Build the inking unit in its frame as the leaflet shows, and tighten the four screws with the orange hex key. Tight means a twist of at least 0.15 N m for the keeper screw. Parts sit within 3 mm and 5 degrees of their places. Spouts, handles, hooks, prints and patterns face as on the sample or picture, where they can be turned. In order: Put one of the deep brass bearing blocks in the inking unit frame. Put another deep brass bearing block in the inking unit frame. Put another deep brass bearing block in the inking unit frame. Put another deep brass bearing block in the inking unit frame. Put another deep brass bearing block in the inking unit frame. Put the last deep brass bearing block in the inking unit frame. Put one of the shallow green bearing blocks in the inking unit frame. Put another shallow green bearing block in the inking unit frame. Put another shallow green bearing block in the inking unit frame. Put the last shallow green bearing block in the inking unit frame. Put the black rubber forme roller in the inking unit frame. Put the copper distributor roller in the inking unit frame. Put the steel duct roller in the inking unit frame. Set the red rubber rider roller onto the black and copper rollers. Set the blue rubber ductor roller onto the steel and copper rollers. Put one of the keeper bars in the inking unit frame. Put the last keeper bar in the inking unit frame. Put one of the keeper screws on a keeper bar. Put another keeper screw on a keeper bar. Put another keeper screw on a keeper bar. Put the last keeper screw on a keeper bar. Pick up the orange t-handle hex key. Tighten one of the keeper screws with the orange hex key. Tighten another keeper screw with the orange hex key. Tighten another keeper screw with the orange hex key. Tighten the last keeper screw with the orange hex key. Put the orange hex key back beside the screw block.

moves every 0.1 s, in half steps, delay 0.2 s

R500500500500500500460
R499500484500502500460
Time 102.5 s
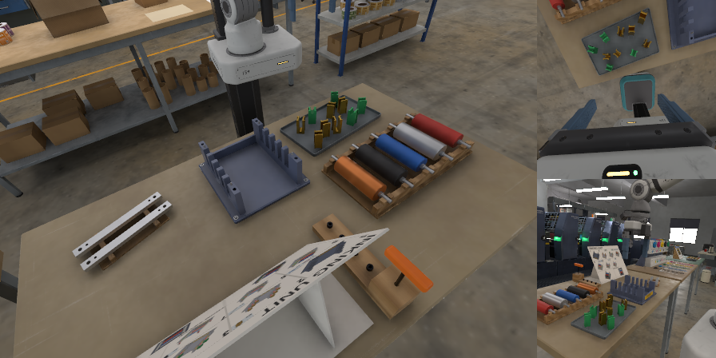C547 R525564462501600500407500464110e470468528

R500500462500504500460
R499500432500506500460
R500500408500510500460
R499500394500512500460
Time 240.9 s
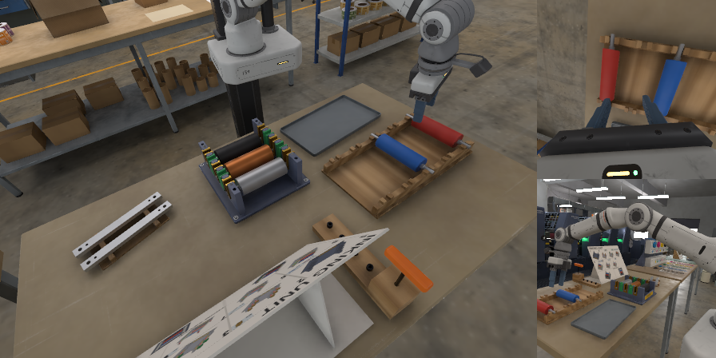C547 R597609403519597513431522432056e526531464

R533548510505520498500
R510540503505514498500
R502524501503510499500
R500512500
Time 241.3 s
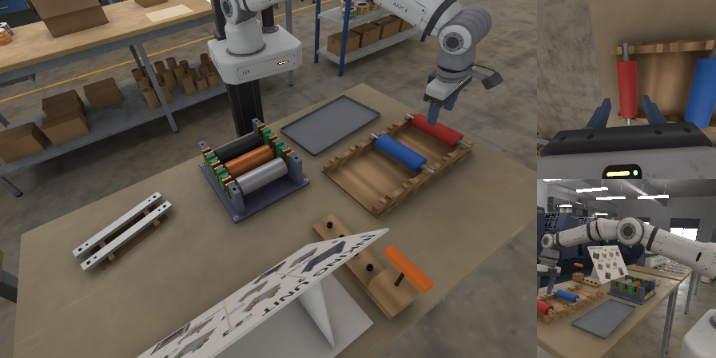C547 R607618406521597514421525445056e532541464

R500506500
hold
hold
hold
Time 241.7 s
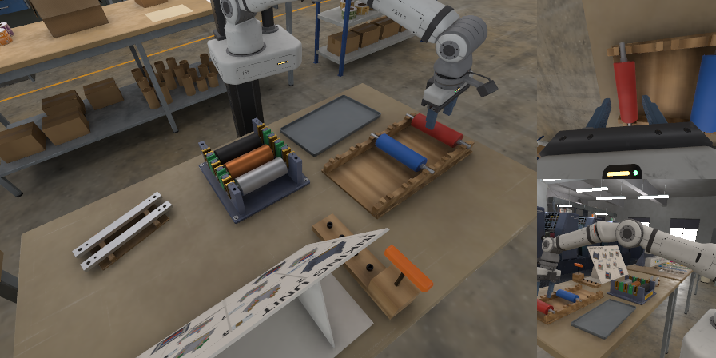C547 R607620406521597514419526447056e532542464

hold
hold
R498500499
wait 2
R500500500
hold
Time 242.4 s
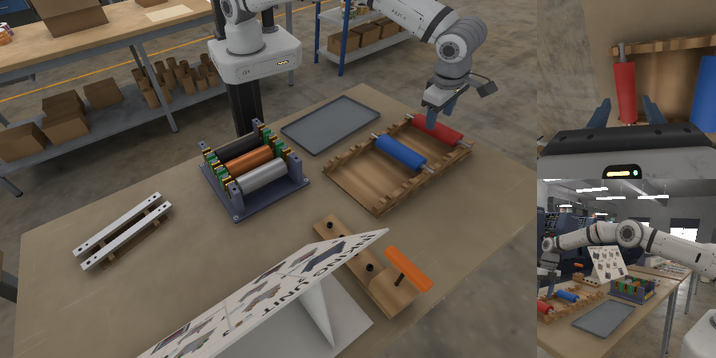C547 R607620406521597514419526447056e532542463

hold
R501510503
R504524505
R508534506
R509534505
R507530504
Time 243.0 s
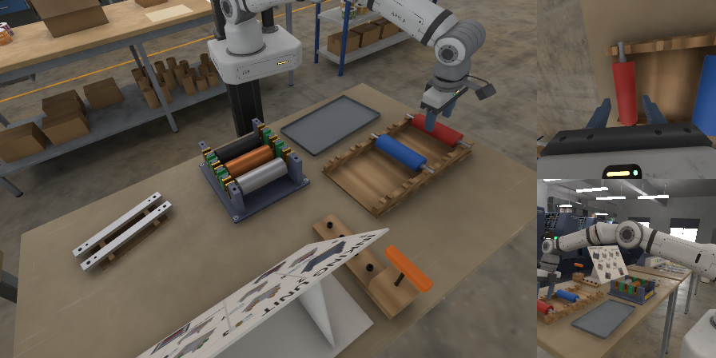C547 R607624406521597514419526447056e532544463

R506526505
R505514503
R502504501
hold
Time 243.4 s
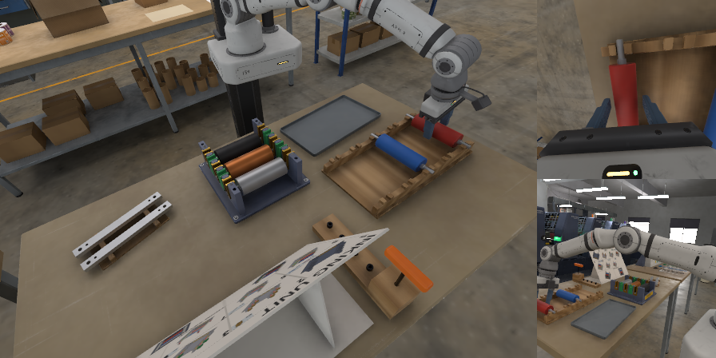C547 R609630407521597514419526447056e534548463

R499500502500500500460
R499500502500500500460
R500500500500500500460
R500500500500500500460
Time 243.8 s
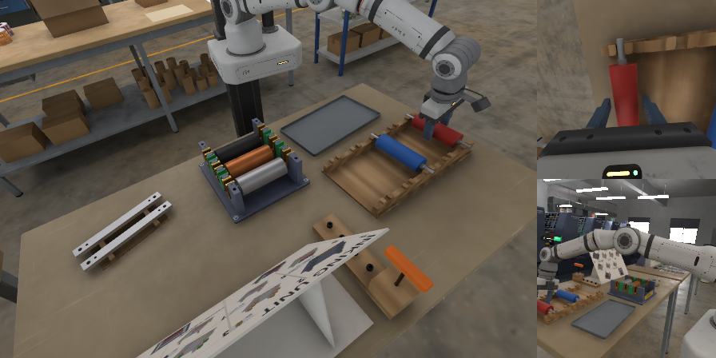C547 R609630407521597514419526447055e534548463

R500500500500500500460
R500500500500500500490
R500498500500500500490
R500488500500500500490
R500472500
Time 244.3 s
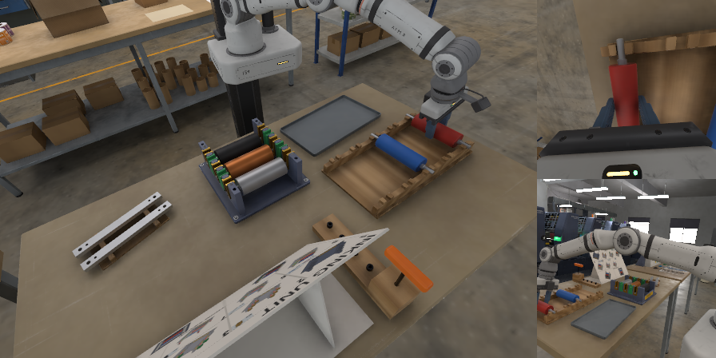C547 R609630407521597514419526447041e534548463

R500454500500498500500
R497440501498496499500
R496422500496488498500
R489406499494478499500
